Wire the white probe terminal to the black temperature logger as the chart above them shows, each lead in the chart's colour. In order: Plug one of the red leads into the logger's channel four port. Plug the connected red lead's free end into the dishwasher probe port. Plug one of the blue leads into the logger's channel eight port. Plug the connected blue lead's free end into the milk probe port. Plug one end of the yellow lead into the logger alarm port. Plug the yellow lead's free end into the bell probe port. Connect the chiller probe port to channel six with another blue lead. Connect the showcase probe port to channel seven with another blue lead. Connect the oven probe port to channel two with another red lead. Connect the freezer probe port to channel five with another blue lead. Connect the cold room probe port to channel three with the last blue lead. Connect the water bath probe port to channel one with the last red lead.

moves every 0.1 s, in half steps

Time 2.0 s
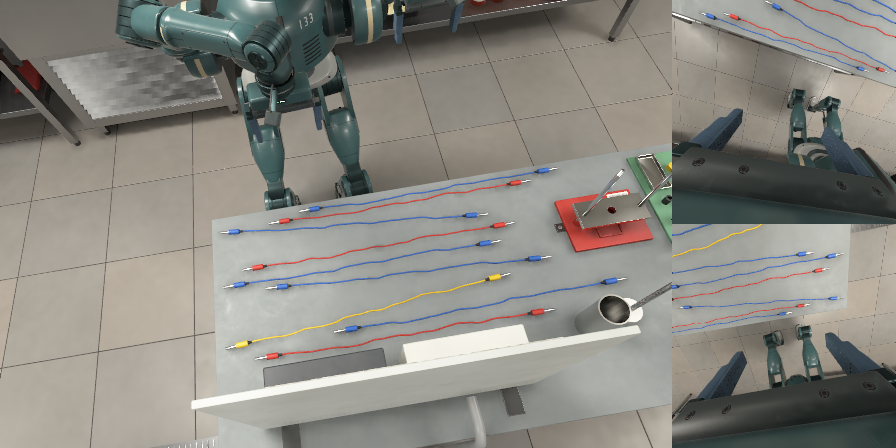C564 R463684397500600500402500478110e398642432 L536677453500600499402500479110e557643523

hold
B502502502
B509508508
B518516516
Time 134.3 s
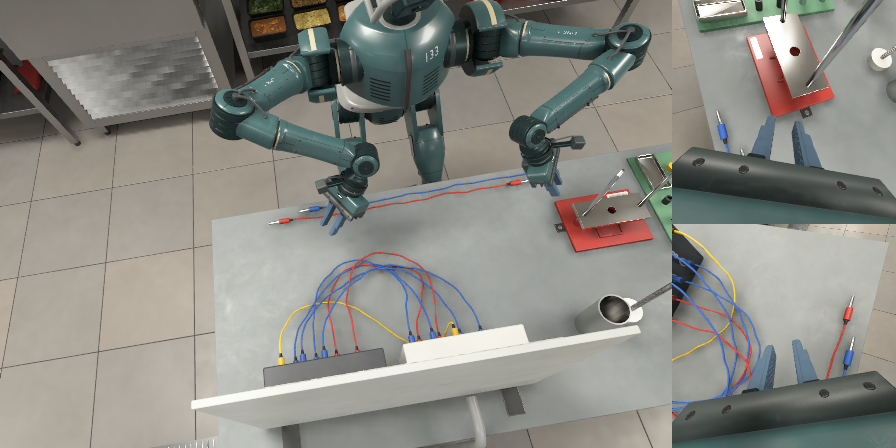C564 R476757379455582465439500579024e432684410 L621757402554582481467500406025e650698457

R478524566501540502500e508502493 L498522568500460500500
R480524565501540502500e509502492 L498522568500462500500
R481524567500540500500e501508495 L498524568502462499500
R481524567500540500500e500512496 L498524568502462499500
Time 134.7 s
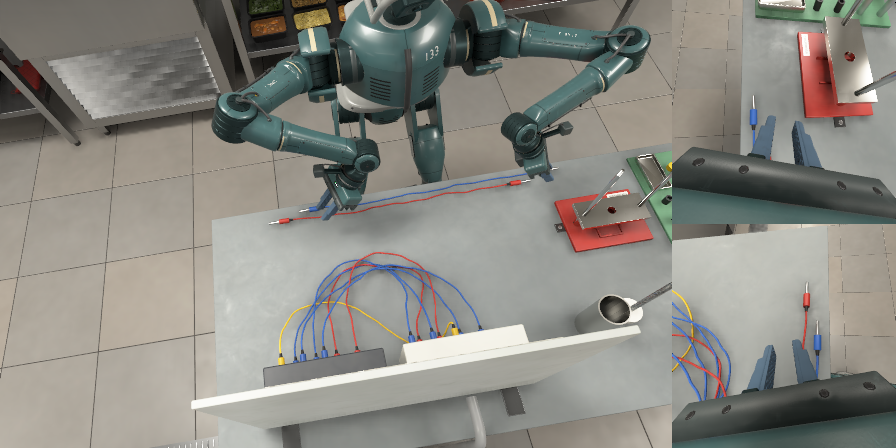C564 R472762393446582479464500593024e433686409 L621762416558582497494500400025e651700457

R482524564500540500500 L497522567500462500500e504508507
R486518555500534500500 L497518558500466500500
R489514544502526499500 L498514543500474500500
R493508523502514499500 L498508524501486502500
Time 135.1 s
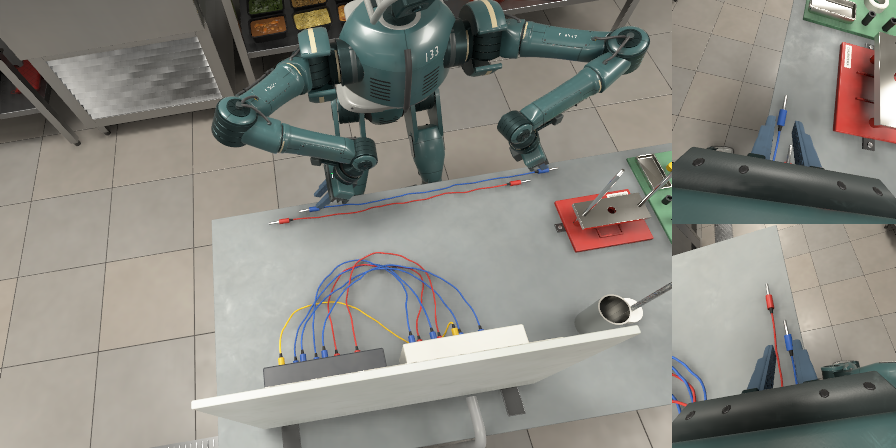C564 R469766404443582492486500599024e432688408 L620766427557582509516499401025e652702459

R498504508
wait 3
L500500500
hold
hold
L497502499
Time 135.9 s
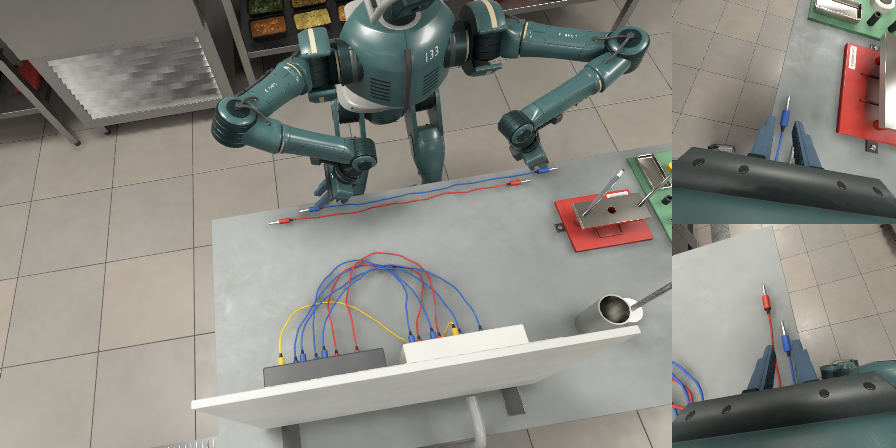C564 R469766404443582492486500599024e432688408 L620766427556582509517500401025e652702459

hold
L500500500
hold
R493516500500498500495 L509514499
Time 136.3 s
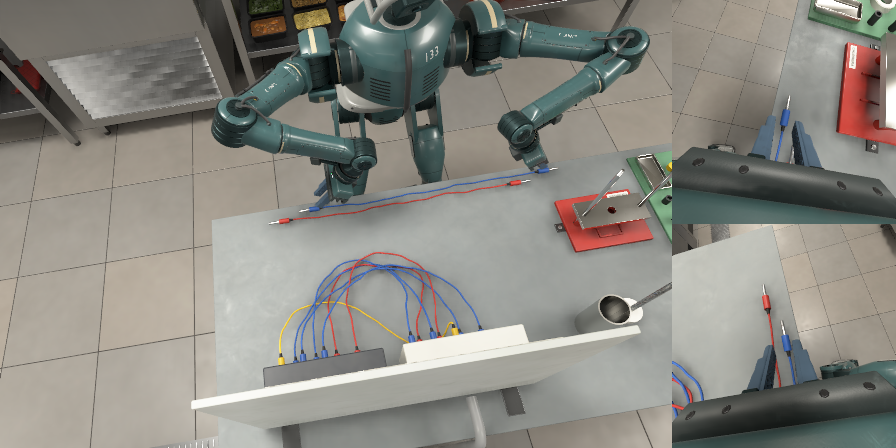C564 R469766404443582492486500599024e432688408 L620766427556582509517500401025e652702459

R479546500500496500500 L521544497502502499500
R477560500500496500500 L524558497
R487554501 L516552500
R496534500 L507532500
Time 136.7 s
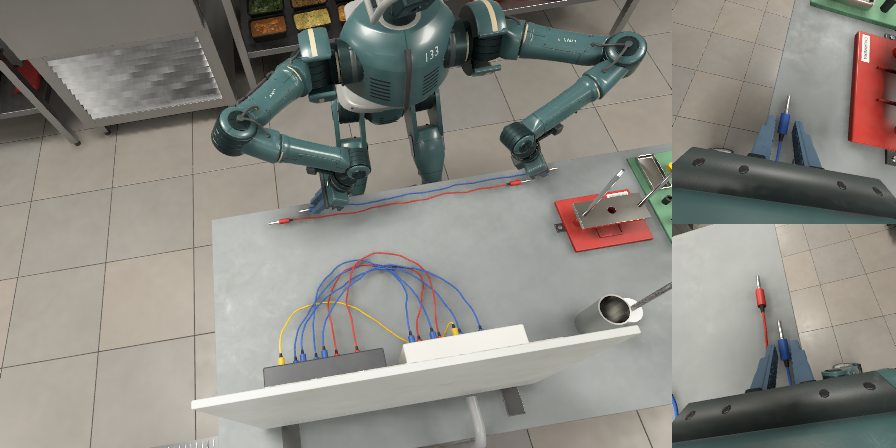C564 R465777404444582491484500599019e431694407 L624777427557582510516501401025e653707460

R500516500 L502514499
hold
hold
R500502500500500500481 L500502500500502500476
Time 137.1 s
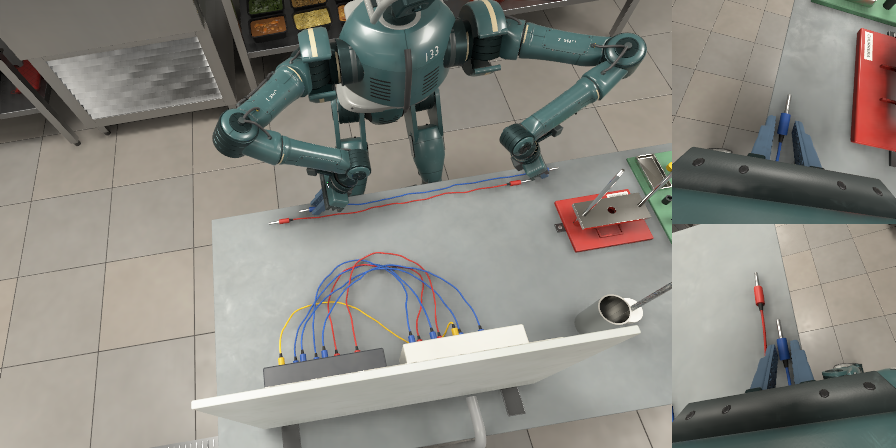C564 R465778404443582491484500599019e431695406 L624777427557582510516500401025e653707460

hold
L499502503500500500500
hold
hold
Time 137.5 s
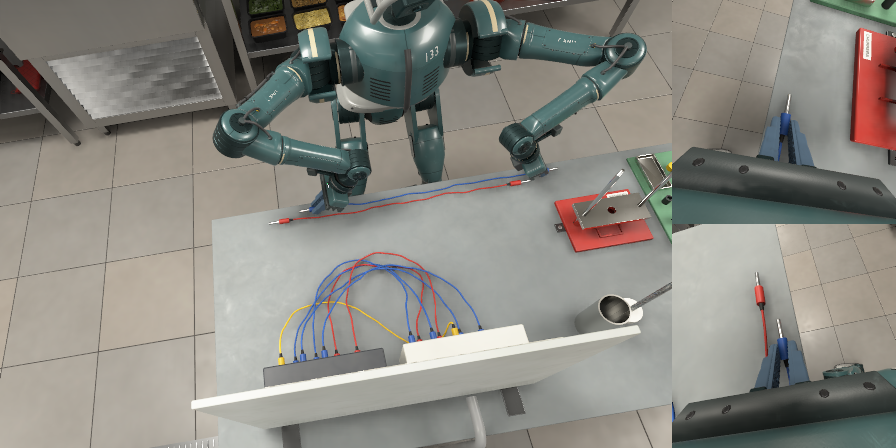C564 R465778404443582490484500599012e431695406 L624777427557582509515500401013e653707460

hold
R502482496500496500500 L499480494501502502500
R506458487501492502500 L498456485501506502500
R512436470500488500500e497458515 L499434466500514500500
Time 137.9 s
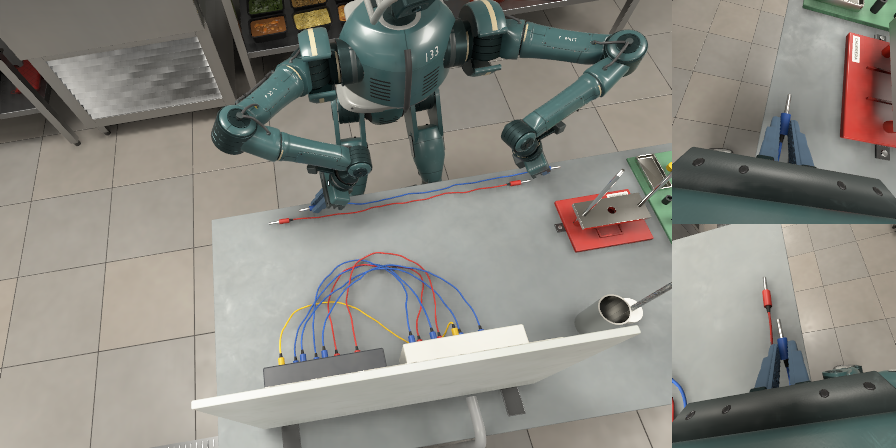C564 R466772402444582488480500598012e431693407 L624771425557582507512500401013e653706460

R517426453500482500500 L499428447499520498500
R521432432500474500500 L501434423499528498500e484462481
R524442414500468500500 L498444406500534500500e484464477
R524456407500464500500 L490458399500538500500e478472467
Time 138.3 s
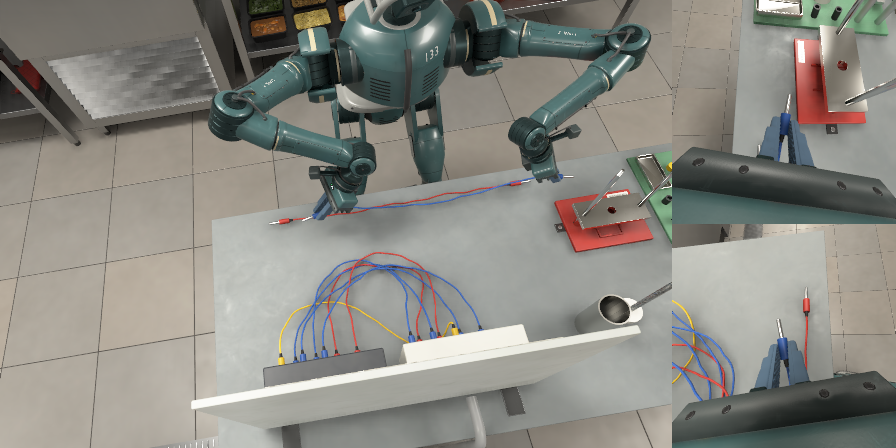C564 R471759387447582478461500592012e431685410 L623758408557582495491501400013e650699457

R522466408498462501500 L477470402500540500500e474478460
R517482414498460501500 L461484407497540499500
R513492420500462500500 L450492411497538499500
R513498423500462500500 L443496415500538500500
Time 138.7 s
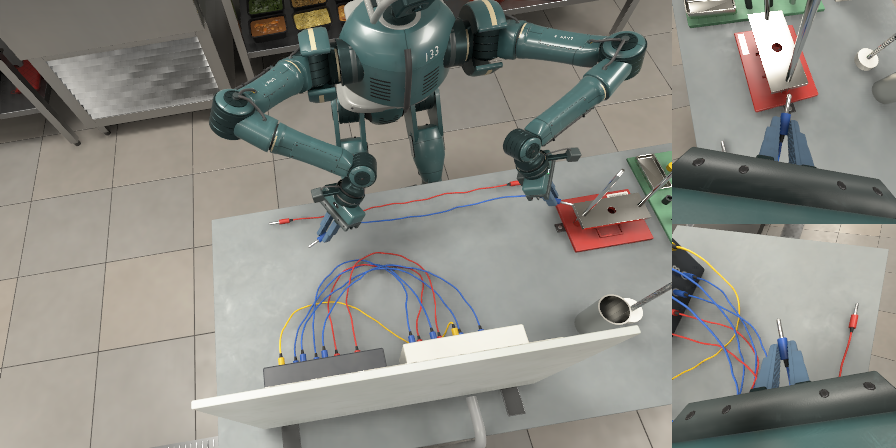C564 R474755369455582464438500578012e432684410 L615755389554581479464501407013e644695448

R512498426500462500500 L440498414500538500500
R512498426500462500500 L440500417498540501500
R512498426499462498500 L439500415498540501500
R515498426499462498500e497504499 L440498414498540501500
